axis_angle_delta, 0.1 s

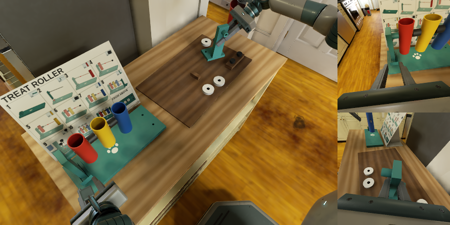R 731 -494 1012, 33 69 -65, 90 -43 0, 20. L 627 312 989, 74 -1 -67, -1 -100 0, 40. Base. Camera 358 244 1623, 37 -40 -84, -73 -68 0

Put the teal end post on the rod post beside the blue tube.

right position: 0.0 4.9 2.3; rotation: 0.01 0.01 -1.00 7.0; gripper: 0.0
left position: -0.1 0.0 0.0; rotation: -0.99 0.17 -0.02 0.1
base: 0.0 0.0 0.0
